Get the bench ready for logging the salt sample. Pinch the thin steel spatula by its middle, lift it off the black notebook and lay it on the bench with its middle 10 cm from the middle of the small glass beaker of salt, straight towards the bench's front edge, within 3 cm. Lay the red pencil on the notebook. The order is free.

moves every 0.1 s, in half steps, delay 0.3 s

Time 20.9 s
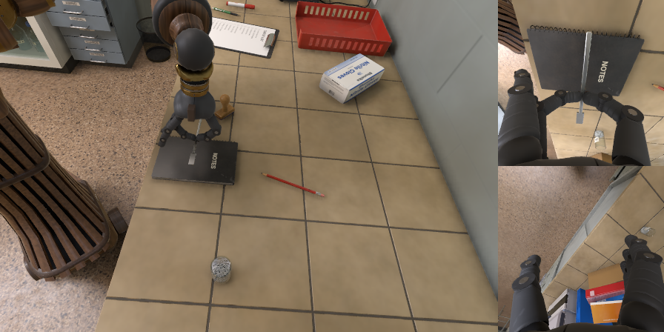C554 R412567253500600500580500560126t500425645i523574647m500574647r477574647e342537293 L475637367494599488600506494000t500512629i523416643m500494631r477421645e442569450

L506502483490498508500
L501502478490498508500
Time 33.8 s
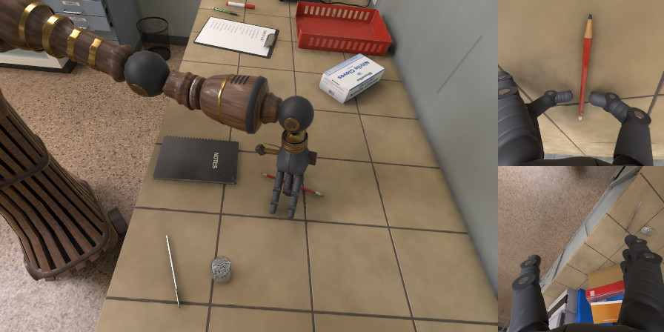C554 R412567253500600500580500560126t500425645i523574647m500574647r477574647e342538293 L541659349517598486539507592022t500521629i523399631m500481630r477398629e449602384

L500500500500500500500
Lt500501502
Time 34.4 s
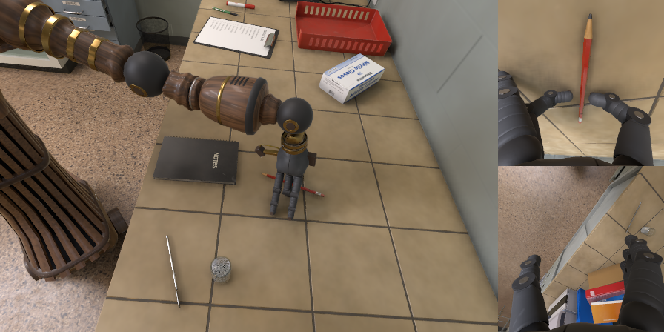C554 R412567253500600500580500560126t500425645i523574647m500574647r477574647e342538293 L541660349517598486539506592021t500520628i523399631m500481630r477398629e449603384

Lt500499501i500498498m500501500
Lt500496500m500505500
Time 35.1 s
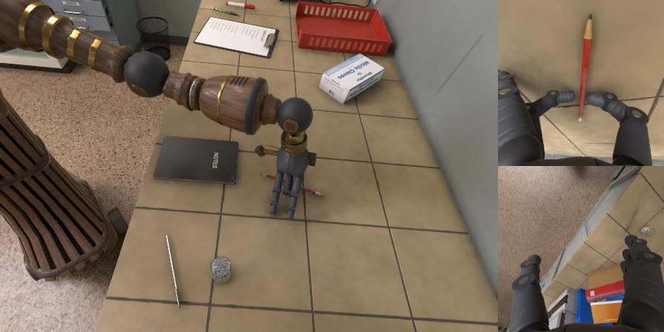C554 R412567253500600500580500560126t500425645i523574647m500574647r477574647e342538293 L541659349517598486539506592014t500517628i523400631m500485630r477398629e449603384

Lm500505500
Lt500497500m500505500
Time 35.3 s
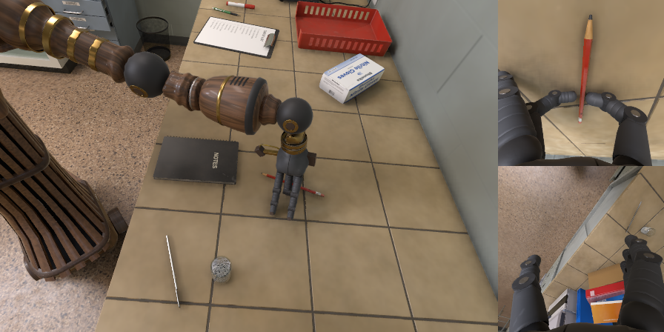C554 R412567253500600500580500560126t500425645i523574647m500574647r477574647e342538293 L541660349517598486539506592010t500515628i523400631m500488630r477398629e449603384

Lt500496500m500505500
Lt500496501
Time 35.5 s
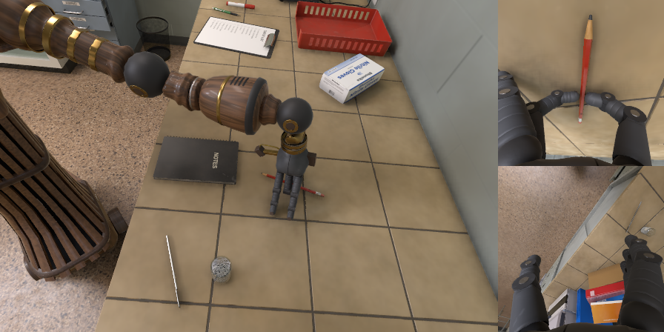C554 R412567253500600500580500560126t500425645i523574647m500574647r477574647e342538293 L541660349517598486539506592007t500515628i523400631m500490630r477398629e449603384

Lt500501500m500502499
Lt500499498i500499499m500505496r500503503
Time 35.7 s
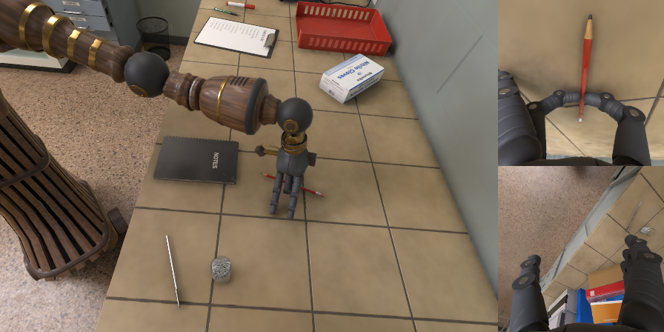C554 R412567253500600500580500560126t500425645i523574647m500574647r477574647e342538293 L541660349517598486539506592003t500513628i523400631m500493631r477398629e449603384

Lt500497497i500503502m500508494r500506505
Li500506505
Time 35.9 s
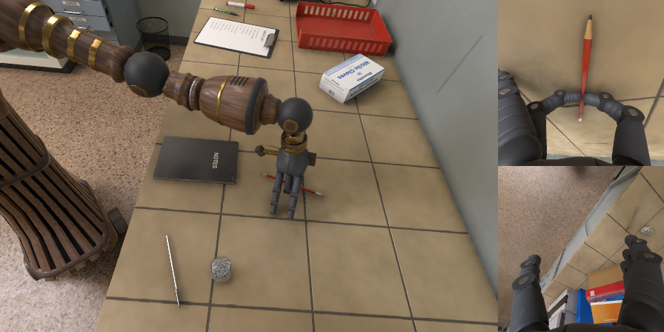C554 R412567253500600500580500560126t500425645i523574647m500574647r477574647e342538293 L541659349517598486539506592001t500512629i523400631m500493631r477398629e449603384

Lt500496498i500507505m500507496r500506505
Lt500497499i500506505m500505498r500506505
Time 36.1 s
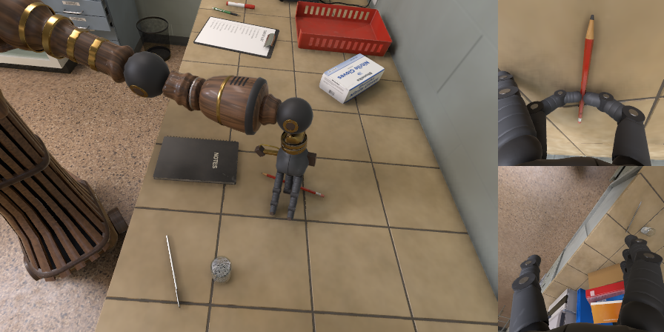C554 R412567253500600500580500560126t500425645i523574647m500574647r477574647e342538293 L541660348517598486539506592001t500513628i523400632m500494630r477398630e449603384

Lt500496498i500507505m500506497r500507505
hold
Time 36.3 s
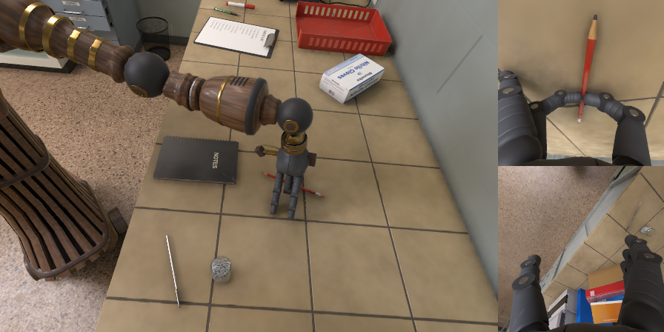C554 R412567253500600500580500560126t500425645i523574647m500574647r477574647e342538293 L541660348517598486539507592001t500513628i523403634m500494630r477403634e449603384

Lt500495498m500507496r500505503
L500496502r500506503
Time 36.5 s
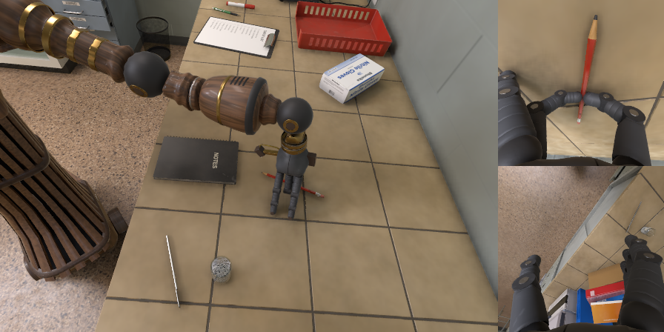C554 R411567253500600500580500560126t500425645i523574647m500574647r477574647e342538293 L540659348517598486539507592001t500513628i523404635m500494630r477405636e449603384

L500490502r500506504
L496482501500502500500t500496498i500507504r500507504
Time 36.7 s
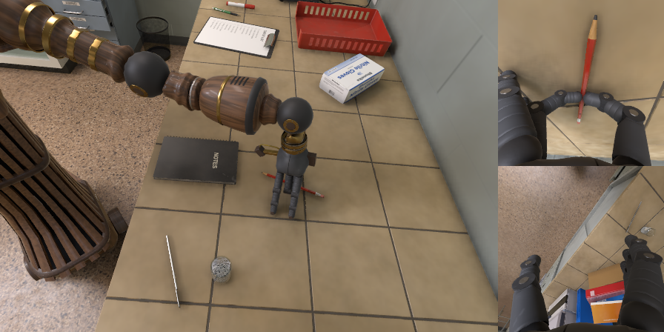C554 R412567253500600500580500560126t500425645i523574647m500574647r477574647e342538293 L540659348517598486539507592001t500513628i523404635m500494630r477410639e449603384

L489472504500504502500t500498498i500506504m500505497r500506503
L472470508499506506500t500499499i500503502m500503498r500500499
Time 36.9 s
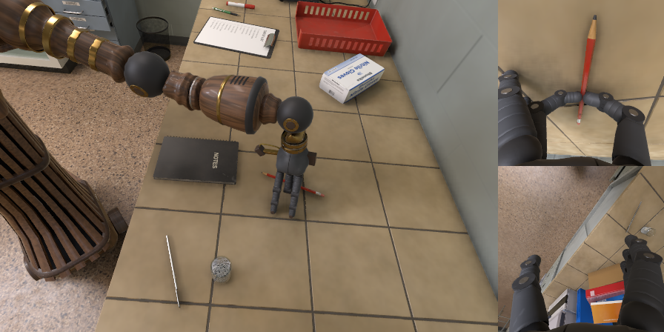C554 R412567253500600500580500560126t500425645i523574647m500574647r477574647e342538293 L540659349517598486539507592001t500512629i523407637m500494630r477413641e449603384

L448470516500510508500i500502501
L428478522500516510500t500498499i500499499r500496497
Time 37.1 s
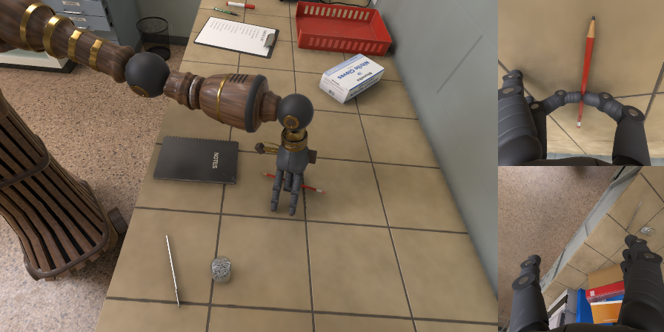C554 R412567253500600500580500560126t500425645i523574647m500574647r477574647e342538293 L539656349516598485540507591000t500512629i523412640m500494630r477418643e449604386

L413484525497520514500m500504498r500498499
L403488527497522514500t500497498i500502501m500505497r500501501
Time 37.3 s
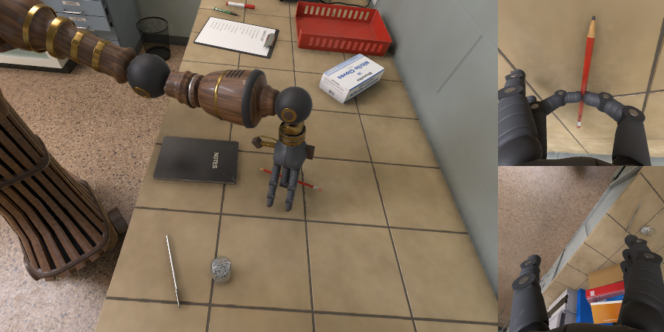C554 R412567253500600500580500560126t500425645i523574647m500574647r477574647e342538293 L536653350514598485542508590001t500513628i523413641m500494630r477418643e449606388

L398490528499524514500t500496498i500504502m500506497r500504502
L396492530500524512500i500505503m500507496r500505503
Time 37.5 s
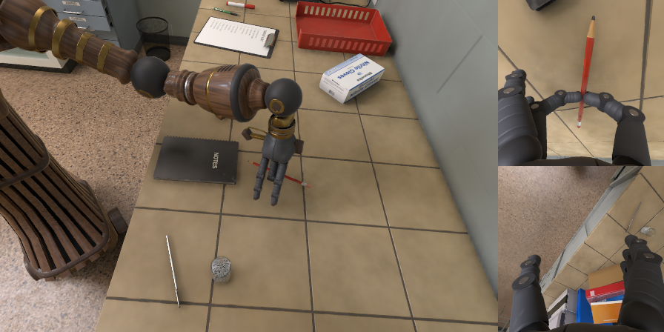C554 R412567253500600500580500560126t500425645i523574647m500574647r477574647e342538293 L525651353507598484549511586001t500513628i523413640m500494630r477416641e446616400

L396494530500524510500t500495498i500505503r500505502
L394498527500524510500i500505502m500508496
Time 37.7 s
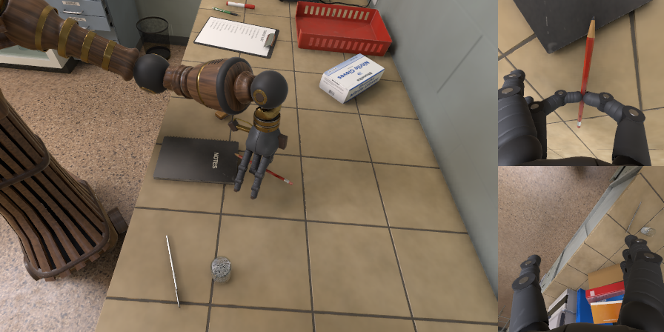C554 R412567253500600500580500560126t500425645i523574647m500574647r477574647e342538293 L516650355503598483555512583001t500513628i523413641m500494630r477416642e445618405

L394500527500524508500t500495497i500503501r500502501
L403506525501522506500i500502501r500501501
